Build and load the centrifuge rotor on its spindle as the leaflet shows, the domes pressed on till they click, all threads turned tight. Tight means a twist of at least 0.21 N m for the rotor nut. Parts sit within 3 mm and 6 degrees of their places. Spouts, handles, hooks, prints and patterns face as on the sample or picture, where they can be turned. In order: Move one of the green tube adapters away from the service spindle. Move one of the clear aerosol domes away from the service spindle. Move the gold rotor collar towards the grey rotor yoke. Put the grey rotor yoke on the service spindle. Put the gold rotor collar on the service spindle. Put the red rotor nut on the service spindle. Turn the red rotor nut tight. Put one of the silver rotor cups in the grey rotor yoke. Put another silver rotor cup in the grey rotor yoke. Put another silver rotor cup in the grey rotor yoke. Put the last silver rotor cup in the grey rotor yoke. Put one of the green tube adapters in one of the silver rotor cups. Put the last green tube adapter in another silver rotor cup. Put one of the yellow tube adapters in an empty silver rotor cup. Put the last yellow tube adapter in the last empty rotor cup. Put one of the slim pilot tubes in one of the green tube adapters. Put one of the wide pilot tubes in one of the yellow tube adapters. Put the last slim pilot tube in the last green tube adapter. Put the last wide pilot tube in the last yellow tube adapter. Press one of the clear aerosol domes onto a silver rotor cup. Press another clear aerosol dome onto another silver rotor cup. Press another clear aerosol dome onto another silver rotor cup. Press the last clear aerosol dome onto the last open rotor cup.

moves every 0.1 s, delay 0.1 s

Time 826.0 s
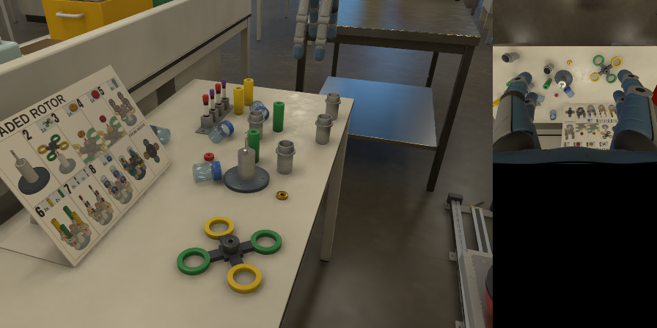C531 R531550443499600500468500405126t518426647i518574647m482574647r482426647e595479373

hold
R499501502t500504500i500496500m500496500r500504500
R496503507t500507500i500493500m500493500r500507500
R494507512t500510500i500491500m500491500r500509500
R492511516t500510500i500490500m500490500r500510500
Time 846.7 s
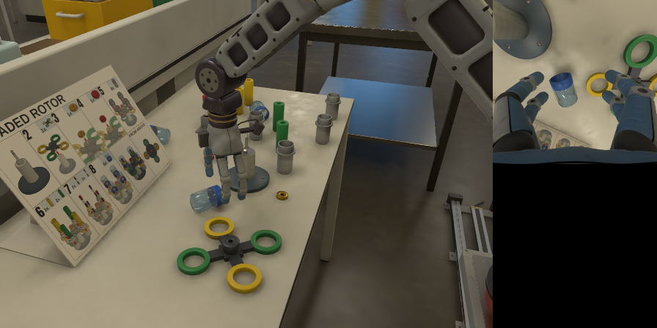C531 R489629442499600500529501404088t518446647i518551647m482551647r482449647e551507399

R523503500500517499500t500507500i500489492m500489492r500512492
R523504502500517500500t500508498i500489488m500489488r500511488
R523504503500517500500t500508495i500490488m500490488r500510488
R523505504500517500500t500508492i500491492m500491492r500509492
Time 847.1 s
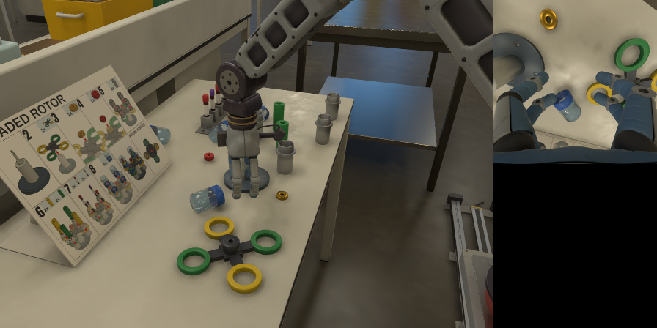C531 R499630443500600500503500400063t518456646i518535637m482535637r482465636e555504399

R522505506500517500500t500509489i500497496m500497496r500503496
R521507508500517499500t500509489i500497499m500497499r500503499
R519508510500517499500t500508494
R518508512500517500500t500502503i500494498m500494498r500506498
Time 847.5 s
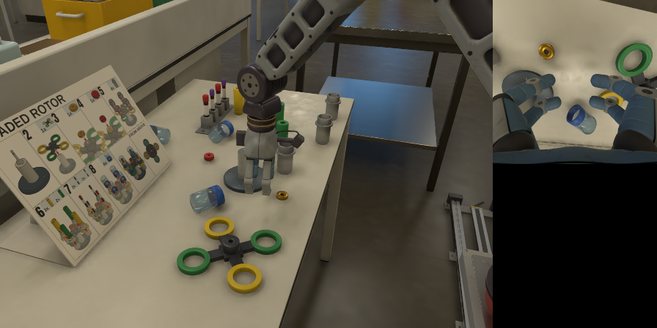C531 R508633445500600500478500403045t518468633i518529631m482529631r482471631e559503402

R517510514500517500500t500495505i500499500m500499500r500501500
R513511517500517500500t500498498i500501500m500501500r500499500
R510513519500516500500t500504495
R507513518500512500500
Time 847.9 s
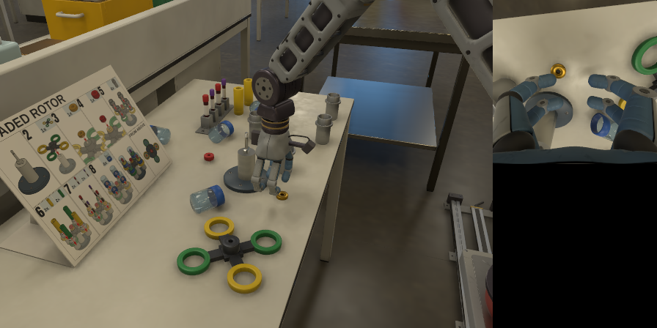C531 R515637452500600500453500412044t518467634i518527630m482527630r482473630e560505407

R504514516500508500500i500495498m500495498r500505498
R501512511i500501500m500501500r500499500
R500509506501501500500i500501501m500501501r500499501
R500505502
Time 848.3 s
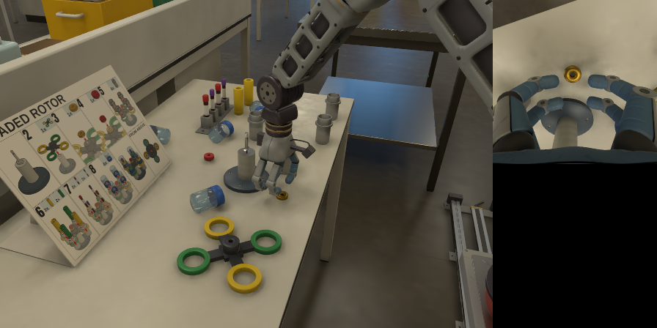C531 R517643458500600500445499417039t518471631i518526630m482526630r482474630e559509412

R500501500500500500500
R500500500
hold
hold
hold
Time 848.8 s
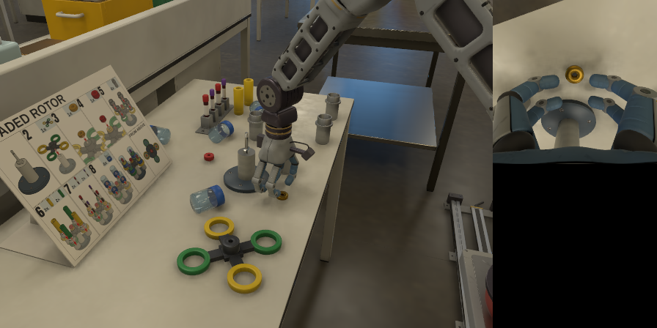C531 R517643458500600500444500417040t518472631i518528631m482528631r482472631e559510412

hold
R500501500
R500503500
R500505500
R500506500
R499506500
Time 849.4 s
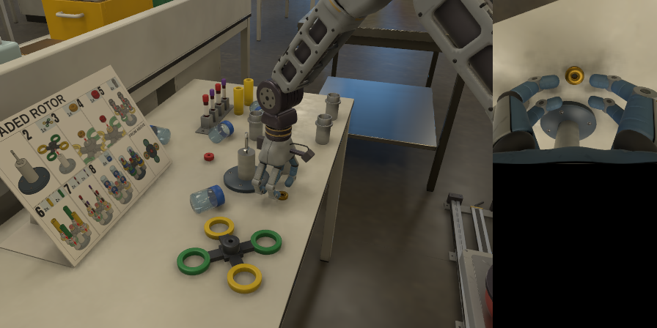C531 R517645458500600500444500417040t518472631i518528631m482528631r482472631e559511413

R499506500
R500506500
R500505500
R500505500
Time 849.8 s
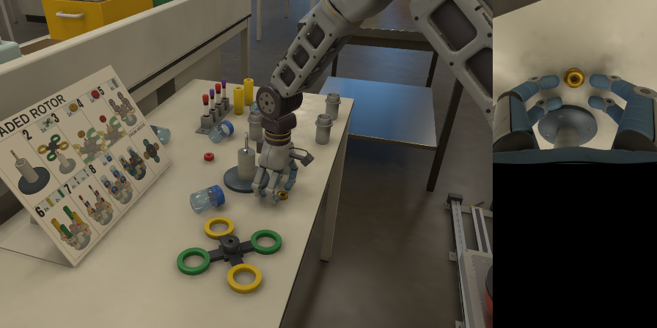C531 R517648458500600500444500417040t518472631i518528631m482528631r482472631e558512414

R500506499
R500506499
R500500500
hold
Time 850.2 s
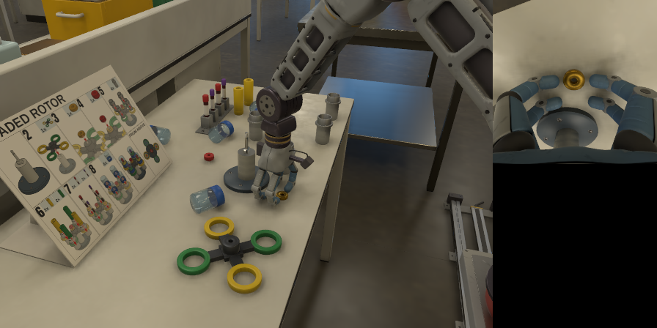C531 R516649458500600500444500417040t518472631i518528631m482528631r482472631e557513414

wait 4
Rt500502500i500498500m500499500r500501500
Rt500506500i500495500m500495500r500505500
Ri500495500
Ri500495500m500495500r500505500
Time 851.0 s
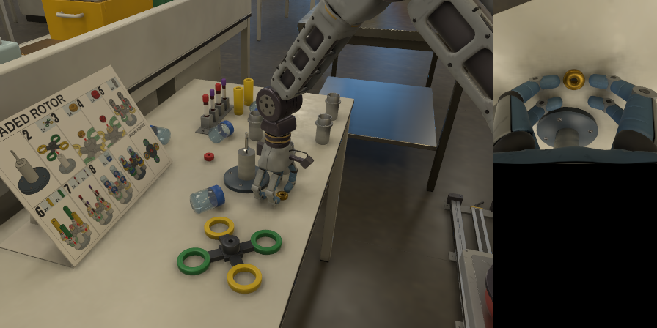C531 R516649458500600500444500417033t518475631i518525631m482525631r482475631e557513414

Rt500502500i500495500m500495500r500505500
Ri500495500m500495500r500505500
Rt500503500i500495500m500495500r500505500
Rt500498500i500500499m500495500r500505500
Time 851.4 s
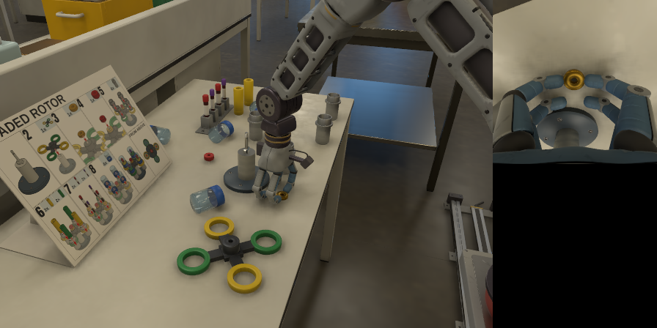C531 R517649458500600500444500417026t518478631i518520631m482519631r482481631e557513414

Rm500495500r500505500
Rm500495500r500505500
Rm500495500r500505500
Rm500495500r500505500
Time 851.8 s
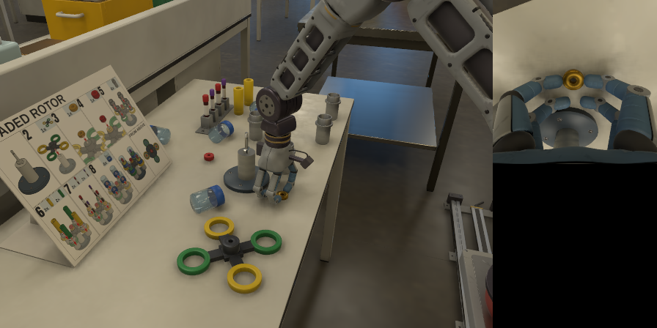C531 R516649458500600500444500417028t518476631i518520630m482513631r482487631e557513414

Ri500500501m500495500r500505500
Rm500495500r500505500
Rm500495500r500505500
Rt500505499i500498499m500498499r500502499
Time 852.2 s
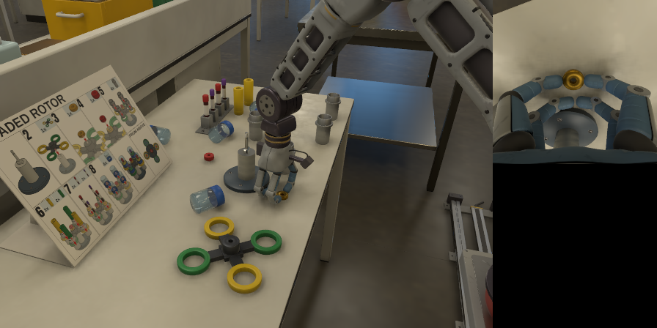C531 R516649458500600500444500417028t518476631i518520631m482508631r482492631e557513414

Rt500508498i500494497m500496497r500504497
Rt500508498i500493497m500495496r500505496
Ri500493497m500495497r500505497
Ri500493498
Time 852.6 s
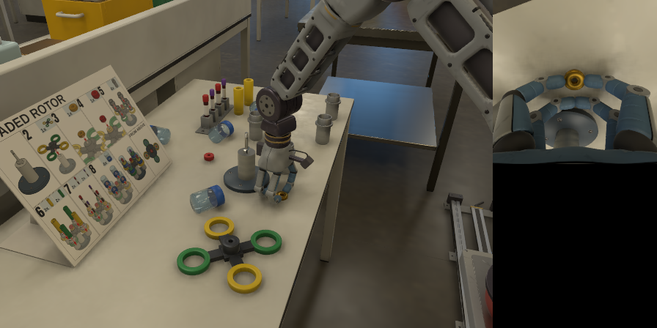C531 R516649458500600500444500417023t518481631i518520631m482506630r482494630e557513414

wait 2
R500492499500501500500
R498485496500503500500
R492485487500511500500
R485490479500521500500
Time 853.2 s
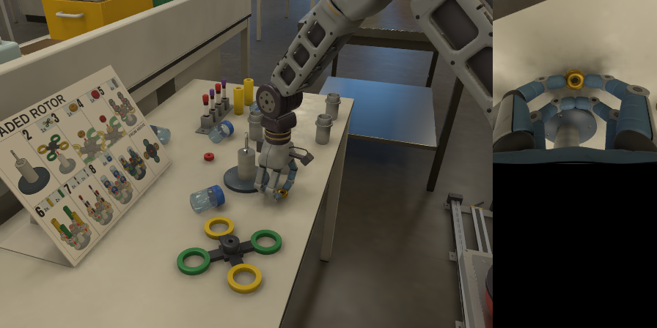C531 R516645457500600500441500419023t518481631i518520631m482506630r482494630e558510411

R482495474501527500500
R482499474501528500500
R485505478500523500500
R489508483499515500500
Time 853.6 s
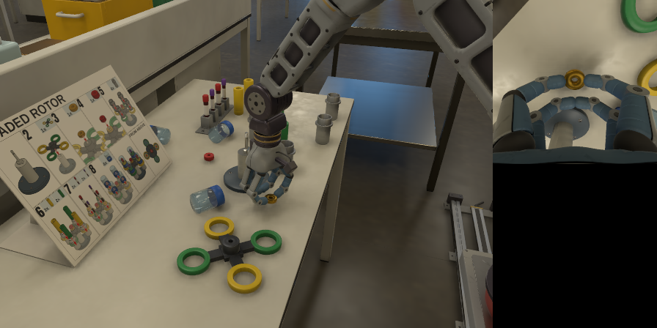C531 R508643446500600501415500447023t518481631i518520631m482506630r482494630e554508405

R494506490499508500500
hold
hold
hold
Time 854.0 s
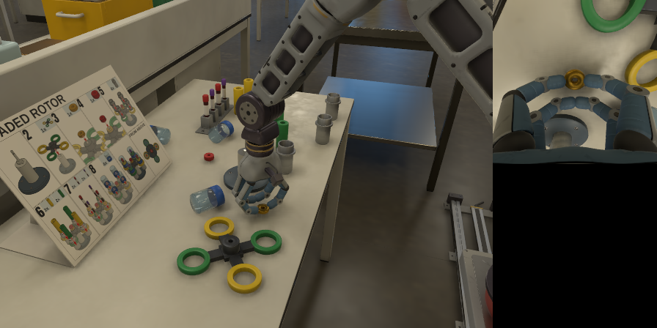C531 R506645443500600500410500457023t518481631i518520631m482506630r482494630e552509404

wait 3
R500501500
R500504500
R500506500
R500506500
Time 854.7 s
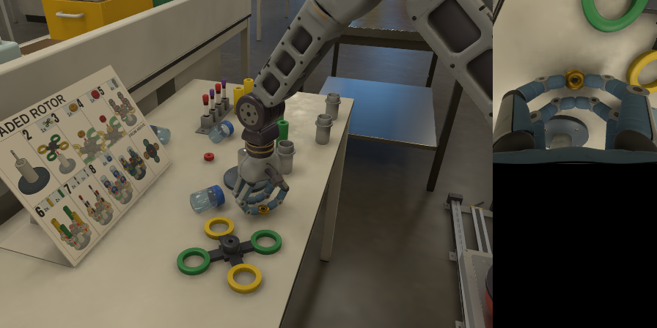C531 R506647443500600500410500456023t518481631i518520631m482506630r482494630e552510405

R500505500
R500505501
R500506501501499500500
R500506500
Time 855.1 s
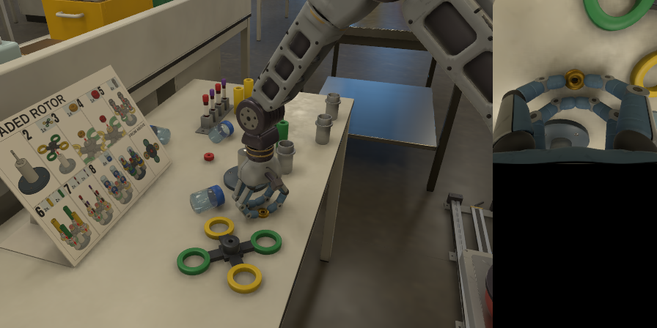C531 R506649443500600501410500456023t518481631i518520630m482506630r482494630e551511405

R500500500500500500500
R500499500
hold
hold
hold
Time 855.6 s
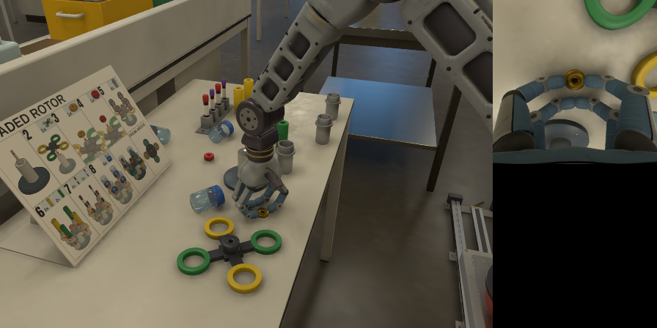C531 R506649443500600501410500456023t518481631i518520631m482506630r482494630e551511405

hold
Rt500503499i500494498m500497499r500503499
R500499499t500501500i500498500m500499500r500501500
Rt500499500i500501500m500500499r500500499
Rm500501500r500499500
Rt500499499
Ri500501500m500501500r500499500
Rt500497500i500503500m500503500r500497500
Rt500495500i500507500m500509500r500491500
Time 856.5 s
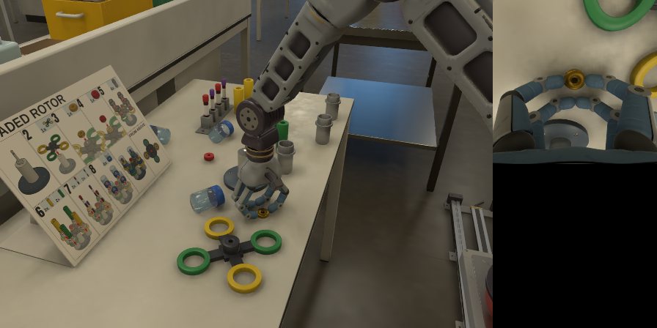C531 R506648443500600501410500456028t518478631i518522631m482508630r482492630e551511405

Rt500493500i500509499m500516500r500484500
R500495500t500494500i500508500m500516501r500484501
R500488500t500498500i500504500
R500482500t500501500i500501500
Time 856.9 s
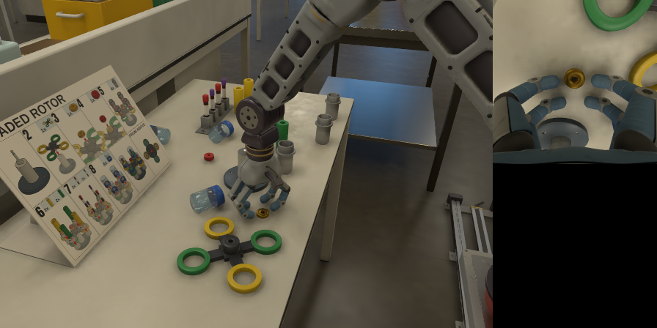C531 R506646443500600501410500456044t518471631i518531631m482525631r482475631e552510404

R500479500i500498500
R500480500m500501500r500499500
R500485501i500497500
R500492501i500497500
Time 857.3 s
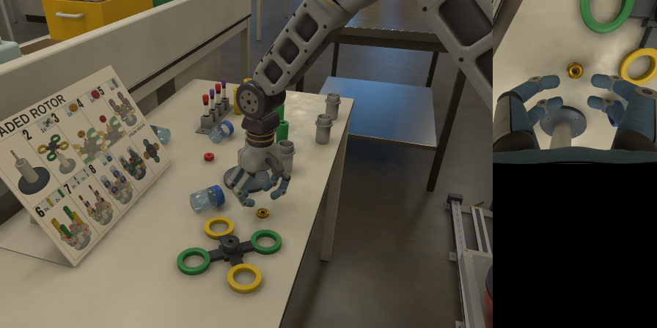C531 R506638443500600501410500456041t518473631i518529631m482527631r482473631e555505402

R500497500
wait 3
Rt500497504i500504504m500504504r500496504
Rt500486512i500516512m500517512r500483512
Rt500469516i500533516m500533516r500467516
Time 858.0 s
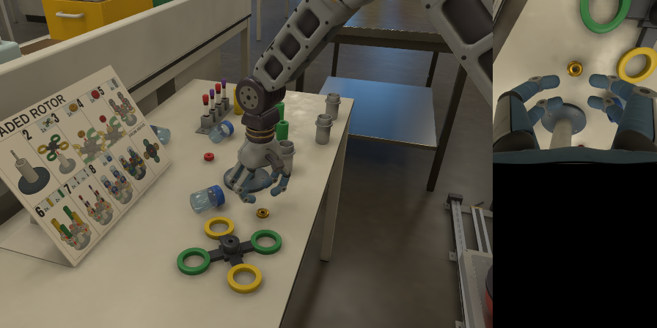C531 R506637443500600501410500456043t518470634i518530634m482530634r482471634e555505401

Rt500465511i500535511m500535511r500465511
Rt500470503i500529503m500529503r500471503
hold
hold
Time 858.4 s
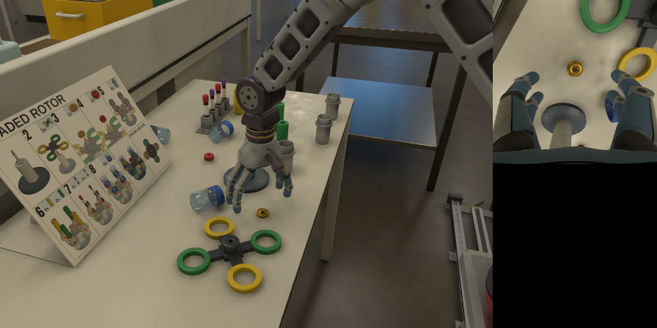C531 R506637443500600501410500456124t518430647i518571647m482571647r482430647e555505401

hold
R500498499t500502500i500499500m500499500r500501500
R499497497t500507500i500495500m500495500r500505500
R497496494t500510500i500492500m500492500r500508500
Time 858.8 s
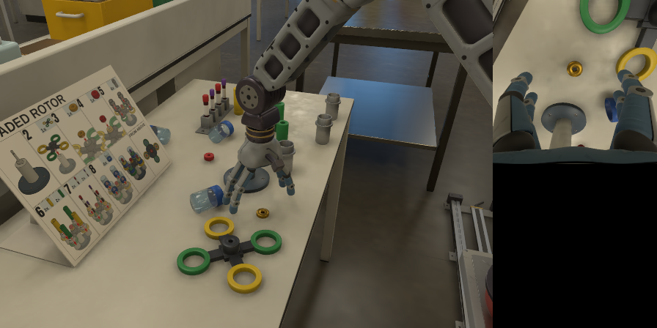C531 R506636442500600501410500456126t518430647i518572647m482572647r482428647e556505401

R496496492t500511500i500491500m500490500r500510500
R496495490500501500500t500508500i500490500m500490500r500510500
R495496488t500506500i500490500m500490500r500510500
R494496486500501500500t500504500i500489500m500490500r500510500
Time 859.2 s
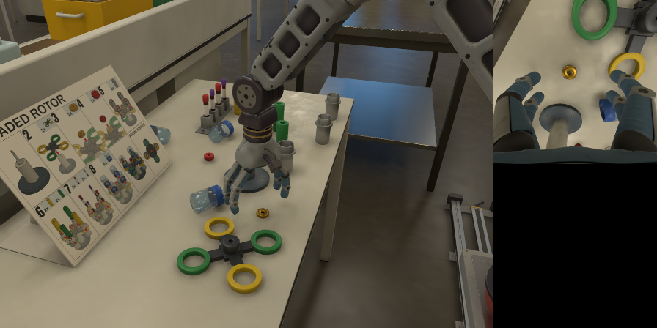C531 R504635438500600501410500457101t518442647i518559647m482559647r482441647e555503398

R493497485500501500500t500505500i500489500m500489500r500511500
R493496484500502500500t500506500i500489500m500489500r500511500
R493497483t500507500i500489500m500489500r500511500
R493497483500502500500t500507500i500489500m500489500r500511500
